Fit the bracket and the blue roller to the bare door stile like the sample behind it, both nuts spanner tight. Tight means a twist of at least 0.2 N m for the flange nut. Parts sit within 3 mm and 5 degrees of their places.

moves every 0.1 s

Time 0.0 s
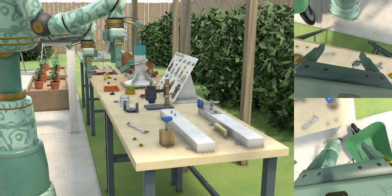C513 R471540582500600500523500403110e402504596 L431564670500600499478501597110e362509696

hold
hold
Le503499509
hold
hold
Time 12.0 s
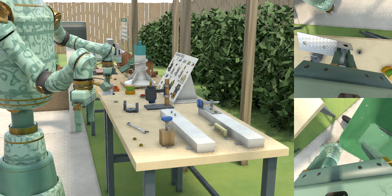C513 R446588549500600500482500402110e402560600 L442599758500600501492499600017e376528782

L492496490
hold
hold
hold
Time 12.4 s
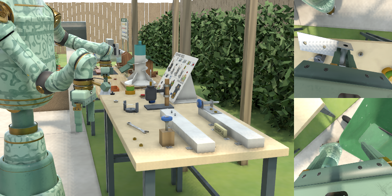C513 R446588549500600500482500402110e402560600 L440598756500600500492500600017e375527782

L500498499 B500500497
B502502487
L500499499499500500500 B504504473
B506505459
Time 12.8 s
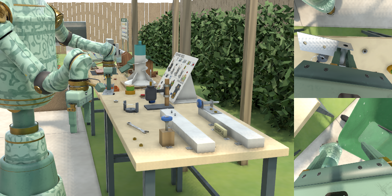C513 R442588545500600500477500403110e400560599 L447598752500600499498501600017e381527781

L501499500 B508506448
B510508438
B511509431
B511509427
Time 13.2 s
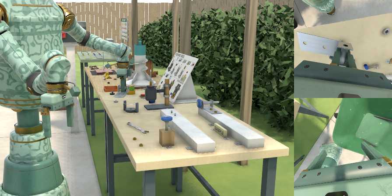C513 R427588534500600500462500408110e395560594 L466598738500600500514500599017e408527777

B512509426
B512509426
B511509431
B509508438
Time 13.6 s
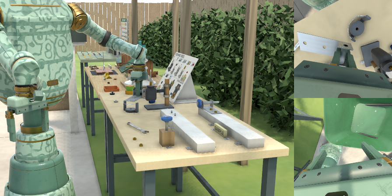C513 R404588523500600500441500419110e387560589 L490598712499600500537500593017e440527766

B508507448
B506505460
B504503474
B502502488
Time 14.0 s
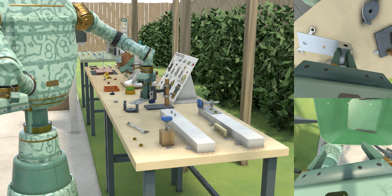C513 R393588520500600500433500426110e382560588 L498598698499600500547500588017e456527756

hold
hold
hold
hold
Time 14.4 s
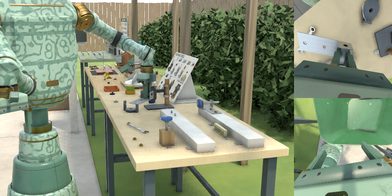C513 R393588521500600499432500426110e382560588 L498598699499600500547501588017e457527756

L512500501500493500500
L527503502500486500500
L544505503499477500500
L555506504499471499500e523508478
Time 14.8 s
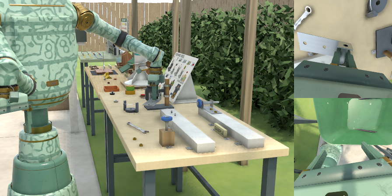C513 R392588521500600499432500426110e382560588 L509600699499600500529501596017e463527752

L558506505500469499500e522515473
L555506505500470499500
L546506504499475498500
L534506502499481498500
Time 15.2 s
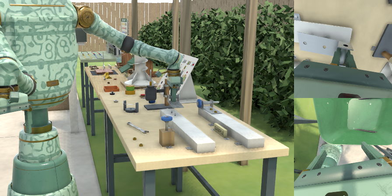C513 R393588521500600499433500426110e382560588 L533604701499600499483501599017e472534740

L519506501500489499500
L507505501
L501504500
L500502500
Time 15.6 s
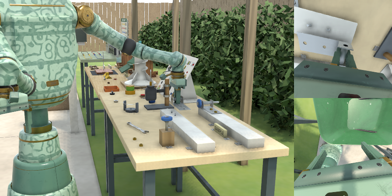C513 R393588521500600499432500426110e382560588 L537606701500600500477500597017e474537735

L500501500
hold
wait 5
L499498500
hold
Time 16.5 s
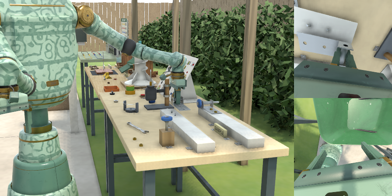C513 R393588521500600499432500426110e382560588 L537607701500600499477500597017e474537734

L499498500
hold
hold
L491499497
L481500495
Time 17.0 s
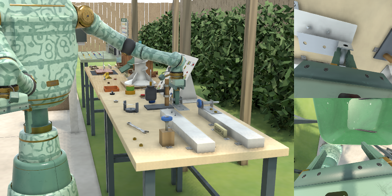C513 R393588521500600499432500426110e382560588 L534607700500600500477500597017e473536736

L475501493
L474502493500499501500
L482505495
L491507498
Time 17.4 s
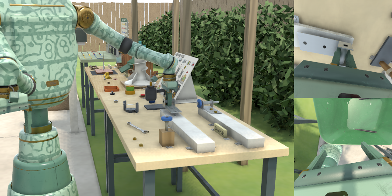C513 R392588521500600499432500426110e382560588 L526609698499600500476500597017e470535741

L497508499
L499509499
L500509499
L499512500
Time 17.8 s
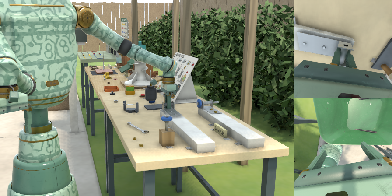C513 R392588521500600499433500426110e382560588 L525613698500600500476500597017e469538740

hold
hold
L499501499
hold
L500502499500501500512
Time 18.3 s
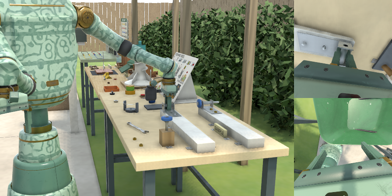C513 R392588521500600499432500426110e382560588 L525614698499600500476500597017e469538739

hold
hold
L500502500
hold
hold
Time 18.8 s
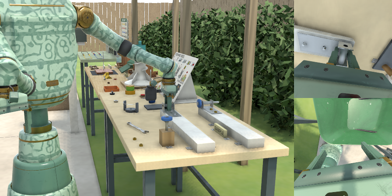C513 R392588521500600499432500426110e382560588 L525614698499600500477500597028e469538739

L500489500
L499476498500500500497e502488508
L496468487
L492468474
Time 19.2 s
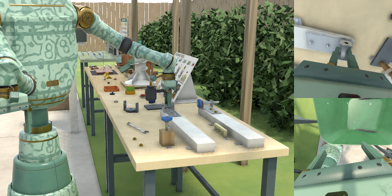C513 R393588521500600499432500426110e382560588 L525605696499600499477500597025e470534741

L488480458500501500500
L484493446500502500500
L482499440500502500500
L482500440500502500497e508525462
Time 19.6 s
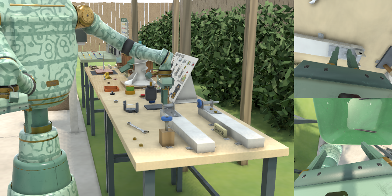C513 R393588521500600499432500426110e382560588 L518600675500600500479500598025e474538732

L482500439e506524458
L483500439499501500500e506521455
L483501440499502500500e504518453
L482503440500502500500
